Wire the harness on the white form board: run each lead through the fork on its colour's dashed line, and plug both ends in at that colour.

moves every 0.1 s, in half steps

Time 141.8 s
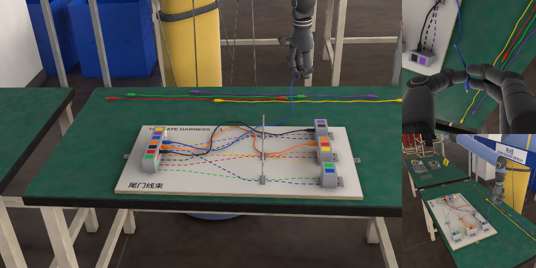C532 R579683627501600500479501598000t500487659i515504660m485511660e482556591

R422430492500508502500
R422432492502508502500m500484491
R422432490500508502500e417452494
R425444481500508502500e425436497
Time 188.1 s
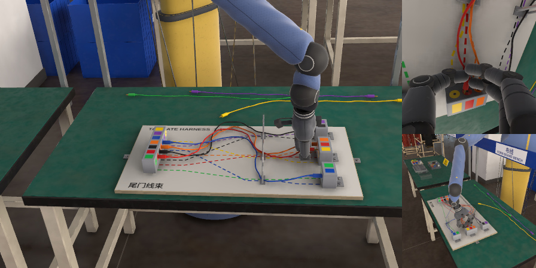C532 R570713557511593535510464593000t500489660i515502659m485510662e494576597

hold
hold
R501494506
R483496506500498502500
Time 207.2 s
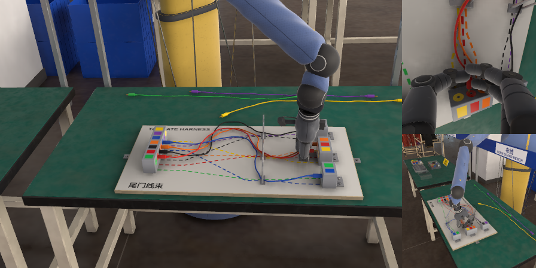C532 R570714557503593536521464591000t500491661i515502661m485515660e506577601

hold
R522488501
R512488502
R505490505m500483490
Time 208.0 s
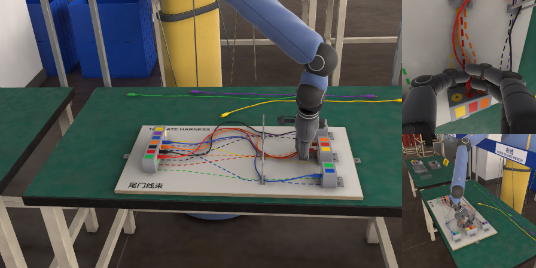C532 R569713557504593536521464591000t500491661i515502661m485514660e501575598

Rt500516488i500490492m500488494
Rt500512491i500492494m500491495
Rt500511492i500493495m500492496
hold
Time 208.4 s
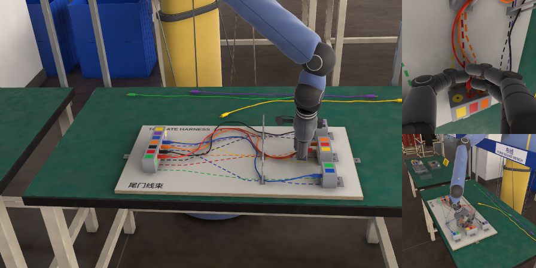C532 R568713557504593536521464591000t500491661i515502661m485514660e500575598

R497498504
R495498507
hold
R499496504
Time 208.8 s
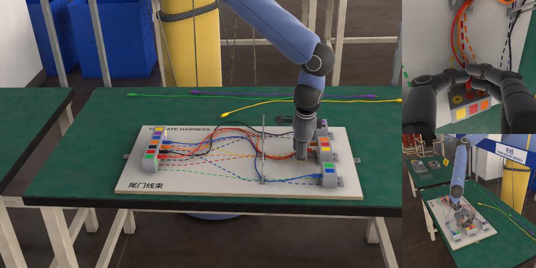C532 R568713557504593536521464591000t500491661i515502661m485514660e499575598

hold
hold
R500492504500492500500
R502490502500484500500
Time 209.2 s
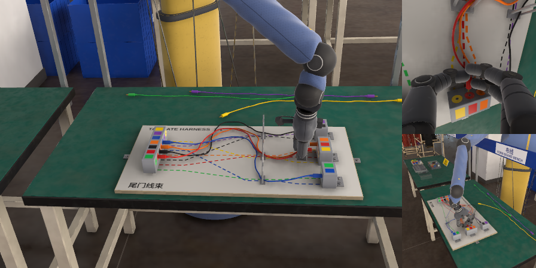C532 R568713557503593536519464591000t500491661i515502660m485514660e501575598

R508490501500488500500
R512494502
R515496504
R517496506
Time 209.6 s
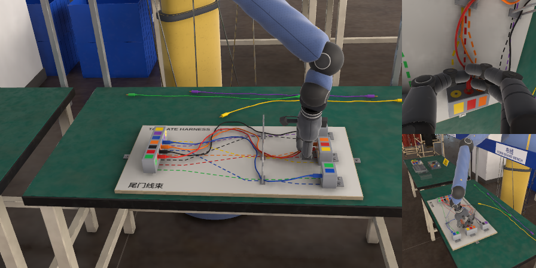C532 R571712557501593536514464592000t500491661i515502660m485514661e507575600

R515494504t500513490i500492494m500490494
Rt500515489i500490493m500489494
R507494505500500500500t500517487i500489492m500487493
Rt500519486i500487491m500485492
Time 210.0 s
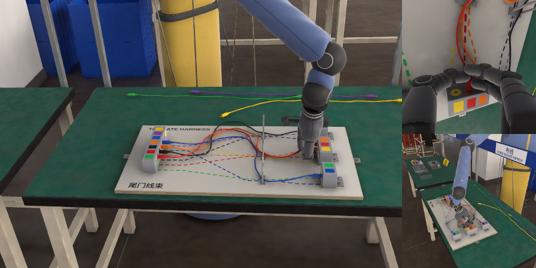C532 R571712557501593537514464592000t500492660i515499659m485515661e509575601

Rt500520484i500487491m500483490
Rt500520483i500488491
R513494506
R519492508
R530490510
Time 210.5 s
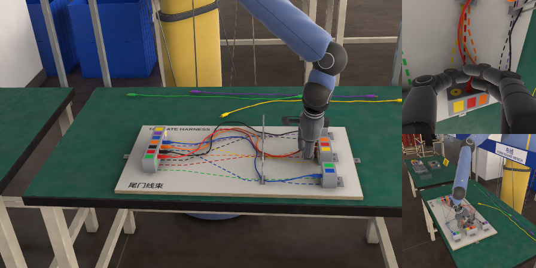C532 R572712557501593537514464592000t500492660i515499659m485515661e510576602

R536486512
R534486512
hold
hold
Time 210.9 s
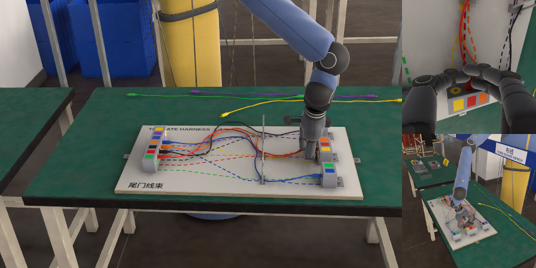C532 R572712557500593536515464592000t500492660i515499659m485515661e512576603

hold
hold
R530486512
R517490510
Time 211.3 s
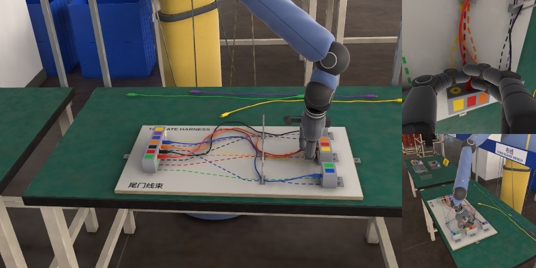C532 R572712557500593536515464592000t500491660i515499659m485515661e512576603

R505494505
R501494506
hold
hold
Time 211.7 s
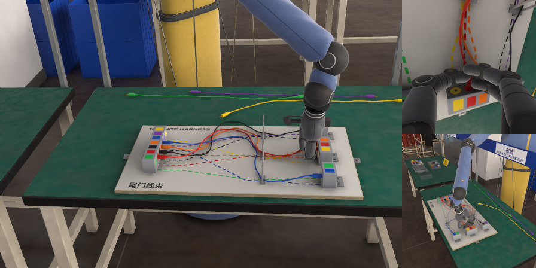C532 R572712557501593536514464592000t500492660i515499659m485515661e511576602

Rt500518485i500491492m500484491
R503494508t500506492i500503497m500492495
Rt500492497i500517501m500503498
Rt500484500i500523502m500507500
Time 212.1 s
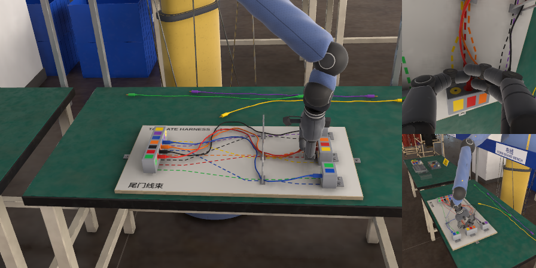C532 R572712557501593537514464592000t500490659i515502657m485515659e510576602

Rt500483501i500521503m500509501
R500492504t500486500i500513501m500507501
R498488502t500496499i500505500m500503500
R498476498t500501499
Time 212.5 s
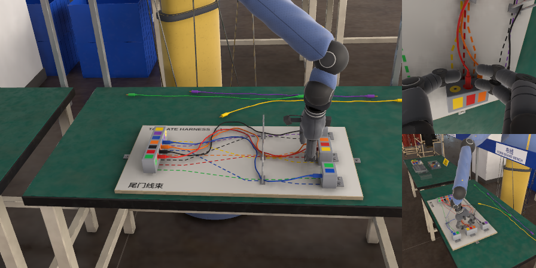C532 R573711556501593536514464592027t500473658i515522660m485523660e510575601

R496462497496500500500
R494452497490500501500
R486446502484500500500e430466471
R485444508478498501500e412468473
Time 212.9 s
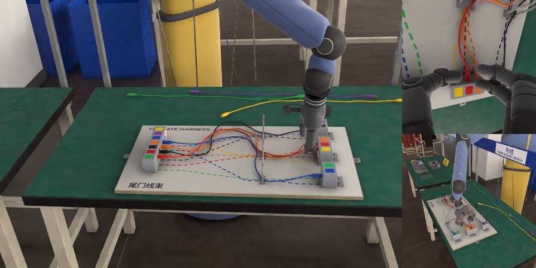C532 R571702555501596530514471595024t500476658i515523660m485523660e498567596

R487446508476498501500e429462477
R493454507480500501500e452462486
R497470506488500500500e477476493
hold
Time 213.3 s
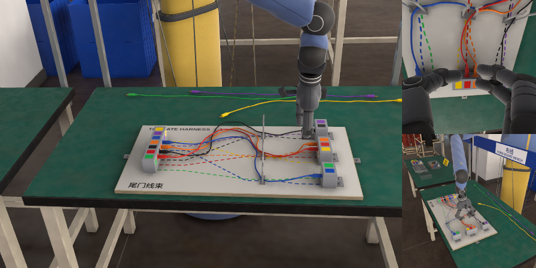C532 R569693555500599515513485598024t500476658i515523660m485523660e484558591

hold
hold
R498496502
hold
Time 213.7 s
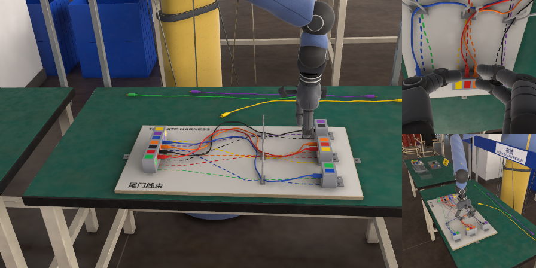C532 R569693555500599515513485598024t500476658i515523660m485523660e484558591

hold
R500494502
hold
hold
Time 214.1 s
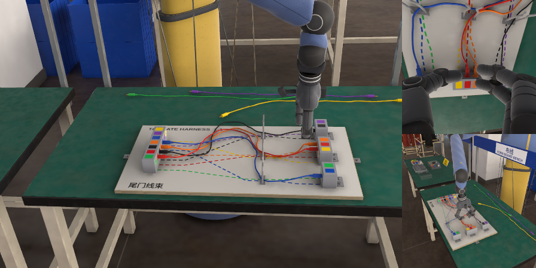C532 R569693555500599515513485598024t500476658i515523660m485523660e484558591

hold
R494488515
R485480528498502500500
R472476548
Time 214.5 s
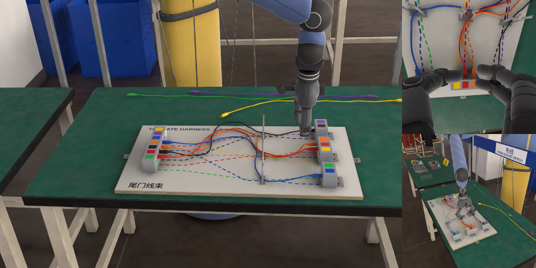C532 R568691558500599514514486598024t500476658i515523660m485523660e480557591

R458478568498502500500
R450484581498502500500
R446492587498502500500
R445498590500504500500e430500501
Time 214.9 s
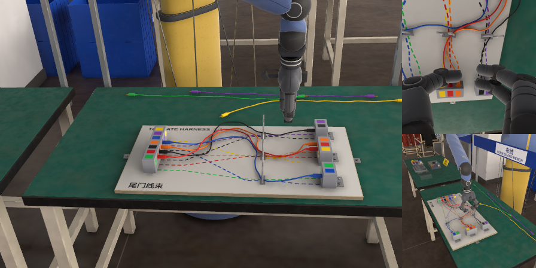C532 R557688574501599512515488598024t500476658i515523660m485523660e462555590

R445498592500504500500e436498502
R447498591
R447498589498502502500
R445498590
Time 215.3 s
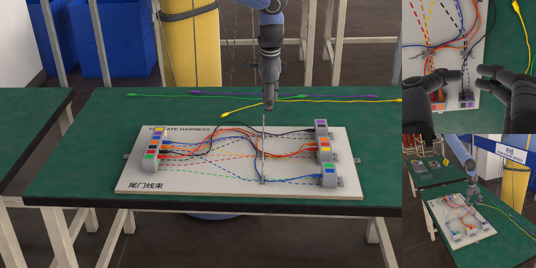C532 R545689593501600510518490598024t500476658i515523660m485523660e448555591

R445498590500502500500e449506508
R445502590500504500500e447504509
R446508587498504500500e455510510
R446518587e459520511
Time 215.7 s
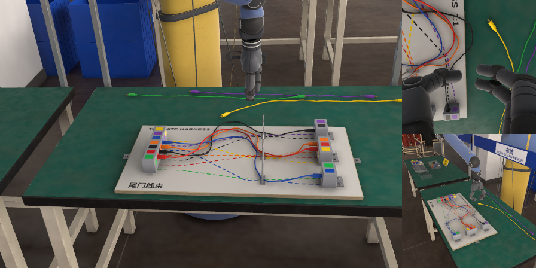C532 R535689610501600508520492598024t500476658i515523660m485523660e437556593

R448522585500502502500e465522510
R448528585498502502500e467524510
R450528585498502500500e469524512
R448528585498504500500e469524512
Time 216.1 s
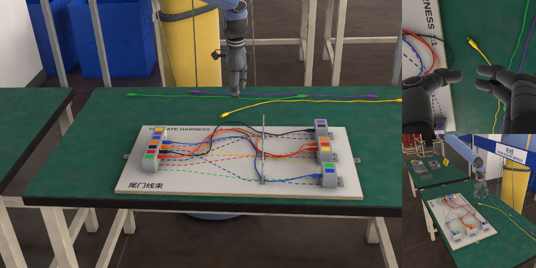C532 R522696630500600506522494597024t500476658i515523660m485523660e430561595

R448528585e469526512
R448528585498502500500e469532514
R448530585498502500500e473532513
R448530585498502500500e476534515
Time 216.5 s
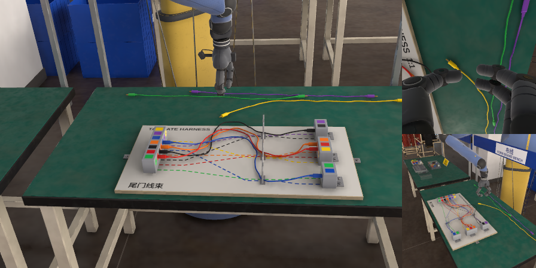C532 R512702646500600504524496597024t500476658i515523660m485523660e426568597

R448528585498502500500e480532515
R448528583498504500500
R450528583498504500500
R452526581498502500500
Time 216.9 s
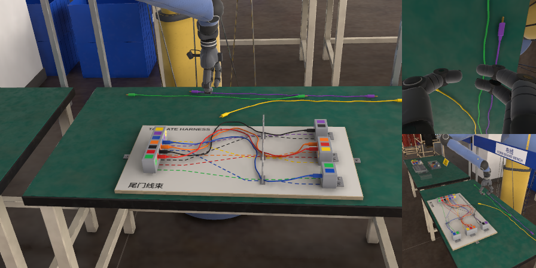C532 R499710667500600502526498596024t500476658i515523660m485523660e423577601

R455522574498502500500e482534516
R456518570498502500500e484530516
R464516563498502500500e482530516
R472510550498502500500e484522514
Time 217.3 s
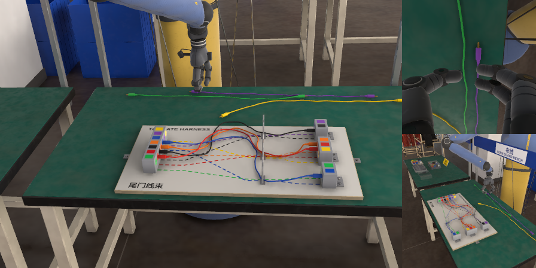C532 R490714680500600501527499596024t500476658i515523660m485523660e422585604

R482506533
R492502517
hold
hold
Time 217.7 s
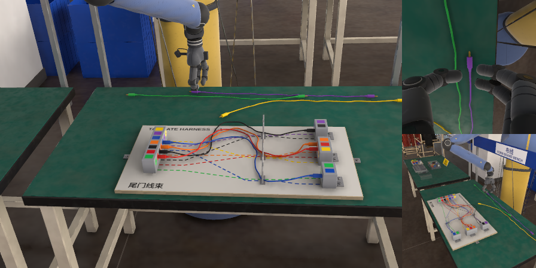C532 R487716686500600500528500596024t500476658i515523660m485523660e422588605

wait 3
R502498502
hold
hold
R502498504
hold
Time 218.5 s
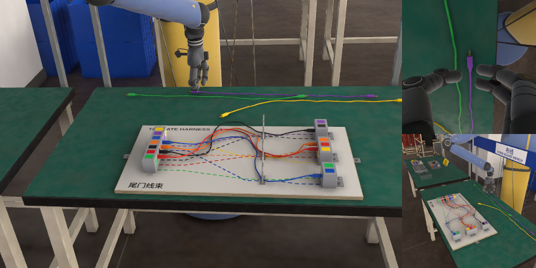C532 R487716686500600500528500596024t500476658i515523660m485523660e422588605

R500500504
R502512504500492500500
R503524506500484500500
R503526506500486500500
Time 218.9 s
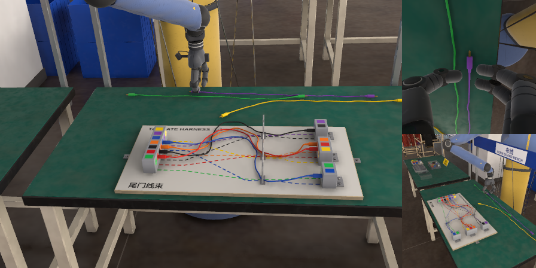C532 R488718686500600500524500597024t500476658i515523660m485523660e422589606

R502524502500492500500
R500518502
R500514504
hold
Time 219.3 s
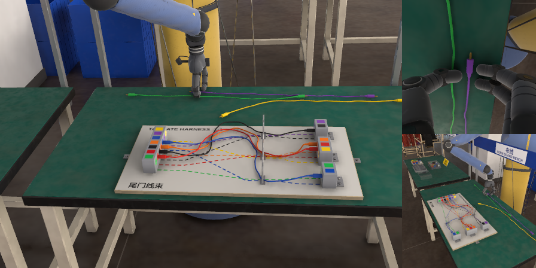C532 R488724686500600500519500598024t500476658i515523660m485523660e422591607

R500504502i500500501m500500501
hold
Rt500501501
Rt500504501i500497501m500497501
Rt500505501i500496501m500496501
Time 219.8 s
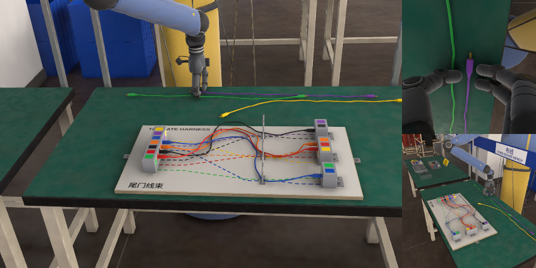C532 R488724686500600500519500598023t500476658i515522660m485522659e422591607

Ri500496501m500496501
Rt500503501i500496501m500496501
Rt500503500i500495500m500496500
Rm500495500
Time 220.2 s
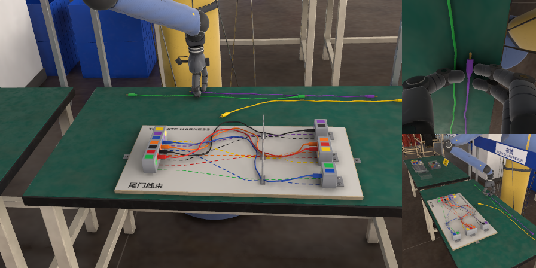C532 R488724686500600500519500598014t500480658i515517660m485517660e422591607

Rt500503500i500495500m500495500
Rt500503501i500496501
Rt500503501i500496501m500496501
Rt500503501i500496501m500496501
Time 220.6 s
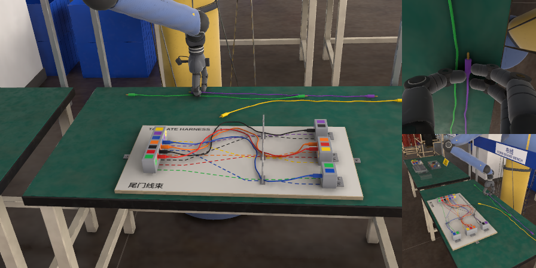C532 R488724686500600500519500598006t500483658i515512660m485512659e422591607

Rt500499501i500501501m500496501
Rm500496500
Rm500495500
hold
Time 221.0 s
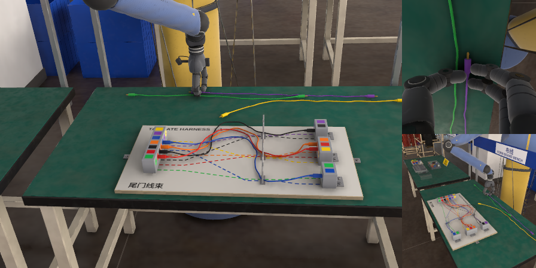C532 R488724686500600500519500598004t500483658i515511660m485508660e422591607

Rm500496501
Rt500501500i500500501m500501500
Rt500505499i500497499m500498499
Rt500509496i500493497m500495497
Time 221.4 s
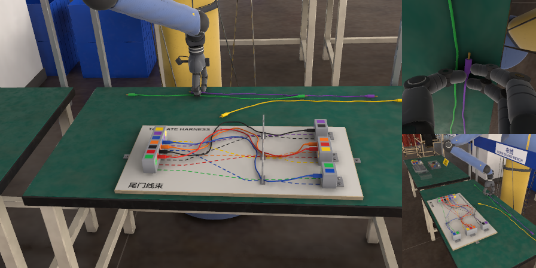C532 R488724686500600500519500598002t500484658i515512659m485506659e422591607

Rt500512494i500490495m500492495
R500496502
R500488502t500510495m500492496
R500482502t500510495
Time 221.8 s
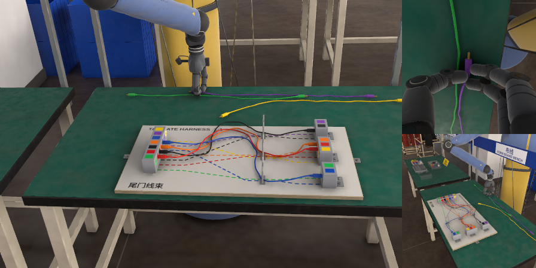C532 R488723686500600500519500598000t500486657i515511659m485504658e422591606

R502480504i500490496e497486494
R502476504t500511494m500492496e499484494
R500476504e495484495
R500484502e492488499
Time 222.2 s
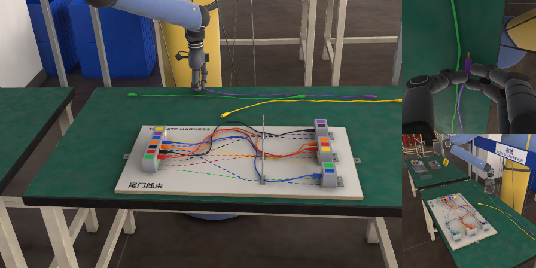C532 R488718686500600500519500598000t500487658i515511660m485504659e423589605

Ri500489495
hold
hold
R499494492498500500500t500512493m500492495
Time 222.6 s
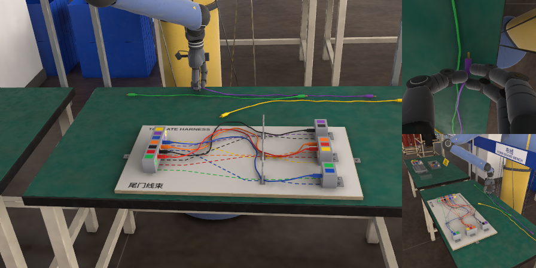C532 R488718686500600500519500598000t500486658i515510660m485504659e423588605

R497488478496500500500t500516490i500486492m500488493
R495478462494500501500t500517489m500487492
R496466450494500503500i500485491
R499448444492498503500t500517489i500484492
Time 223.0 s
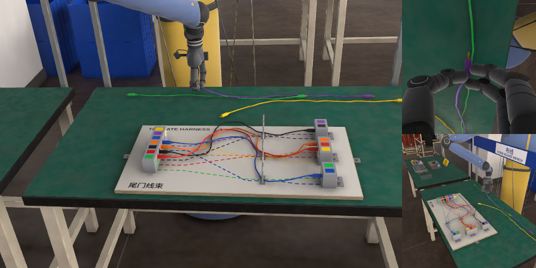C532 R486714678499600497519503598000t500487658i515510660m485503659e419583604

R501432445490498503500e490442483
R504422449490500503500
R506418449490500503500m500487492
R505420447491500505500
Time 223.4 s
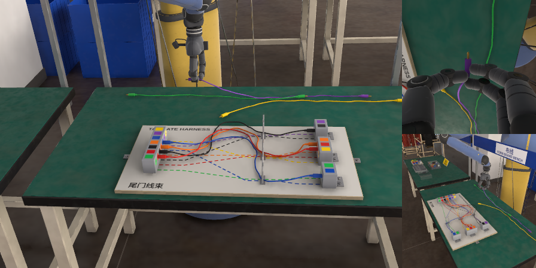C532 R487700667498600491518509598000t500487658i515510660m485503659e417570601

R503424443491500505500
R500440434491500505500e469442498
R498456424490498503500e452446506
R497470414490498503500e447456513
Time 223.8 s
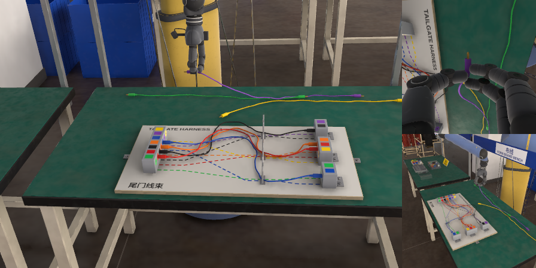C532 R487685652496599485517515597000t500487659i515510660m485502660e412558601

R495478410492500503500t500514492i500488494m500491494e444466521
R495480408490500503500t500510494i500491496m500493496e446468519
R493486408490500503500t500509495i500492496m500494496
R491500412490500503500
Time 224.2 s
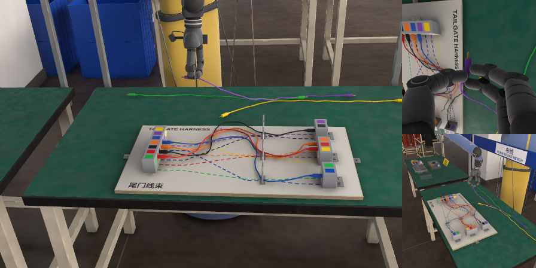C532 R485681629494598479516522596000t500486659i515510661m485503660e402551604

R488518417490498503500m500494496
R484538423490498501500t500511493i500490495m500493495
R483552428490500501500t500513492i500488494m500491494
R481560432490500501500t500515491i500487493m500490493e489512509
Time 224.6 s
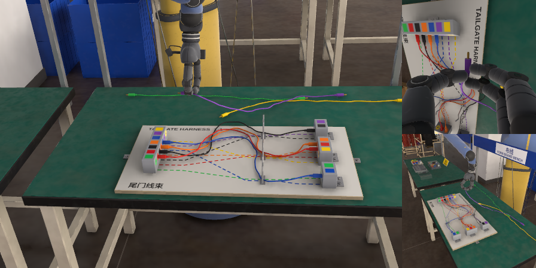C532 R482689610492596473515528595000t500486659i515510661m485503660e397553607

R481562432490498501500t500516489i500486492m500489492
R481560432490498501500t500518488i500484491m500487491
R480558434490500501500
R483552442492500501500
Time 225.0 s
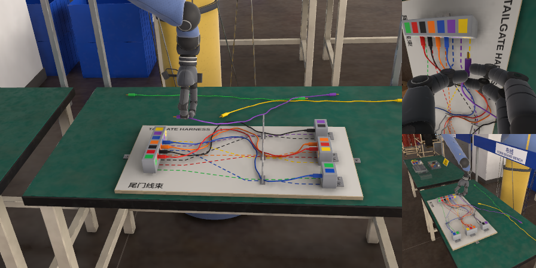C532 R477703594490594467514534593000t500487659i515510660m485502660e397556607

R482546452t500518487
R483538464496498499500
R485528476
R490518485
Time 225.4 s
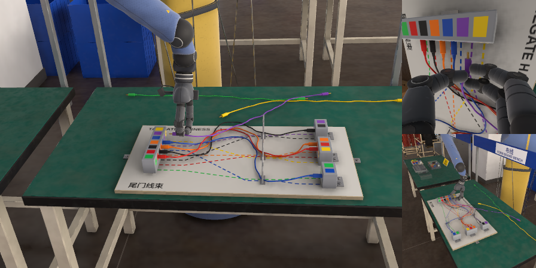C532 R473712585490593465513536592000t500487659i515510660m485502659e397559608

R493510493
R498504498
hold
hold
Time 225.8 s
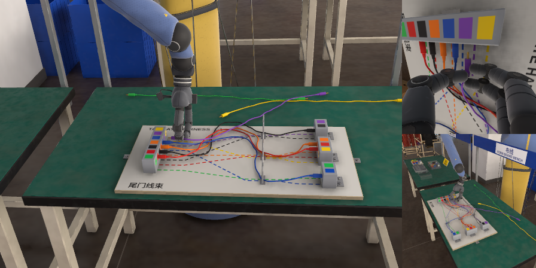C532 R472714583491593465513536592000t500487659i515510660m485502659e397559608

hold
R493496505500506498500t500520486i500483490m500486491e500494500
R487496506500510498500i500482489m500486490e494496503
R487496506e489498505
